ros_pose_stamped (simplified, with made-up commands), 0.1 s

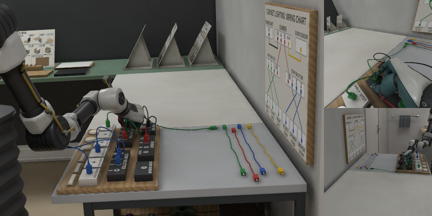R 628 -273 876, 51 45 -73, 66 -75 -1, 13, tips 15 28 124, 15 67 125, 6 43 72, -10 40 66, -22 39 58. Base. Camera -942 -868 1363, 93 27 -25, 27 -96 -6
pose: {position: {x: 0.6276, y: -0.2732, z: 0.8762}, orientation: {x: -0.871, y: -0.329, z: -0.340, w: 0.132}}
gripper: {position: 0.0125}
thumb: {thumb_x: 0.0147, thumb_y: 0.0275, thumb_z: 0.1240}
index: {index_x: 0.0152, index_y: 0.0666, index_z: 0.1251}
middle: {middle_x: 0.0061, middle_y: 0.0435, middle_z: 0.0716}
ring: {ring_x: -0.0101, ring_y: 0.0401, ring_z: 0.0659}
little: {little_x: -0.0217, little_y: 0.0394, little_z: 0.0577}
base: {forward: 0.0000, left: 0.0000, turn_left: 0.000}

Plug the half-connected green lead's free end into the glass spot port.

pose: {position: {x: 0.6181, y: -0.2842, z: 0.9111}, orientation: {x: -0.870, y: -0.340, z: -0.337, w: 0.120}}
gripper: {position: 0.0123}
thumb: {thumb_x: 0.0145, thumb_y: 0.0274, thumb_z: 0.1242}
index: {index_x: 0.0151, index_y: 0.0658, index_z: 0.1251}
middle: {middle_x: 0.0061, middle_y: 0.0435, middle_z: 0.0736}
ring: {ring_x: -0.0102, ring_y: 0.0398, ring_z: 0.0659}
little: {little_x: -0.0217, little_y: 0.0394, little_z: 0.0593}
base: {forward: 0.0001, left: 0.0000, turn_left: 0.000}
